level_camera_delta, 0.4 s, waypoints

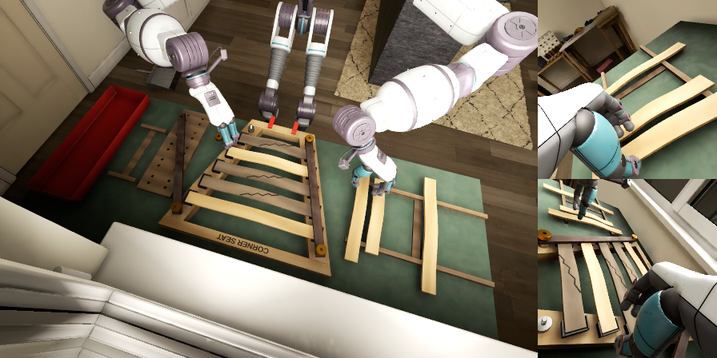R -119 663 520, -1 100 -2, 52 -1 -85, 41, tips 21 27 153, 34 88 155, 9 88 155. L 335 726 379, 0 100 0, -95 0 30, 42, tips 21 -27 154, 34 -89 154, 9 -89 154. Base. Camera 789, 3 88 48, 100 -3 0

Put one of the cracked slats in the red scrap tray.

R580500433500558499499t500500500i500499500m500500500 L500500500500500500501t500500500i500500500m500499500 B500500500
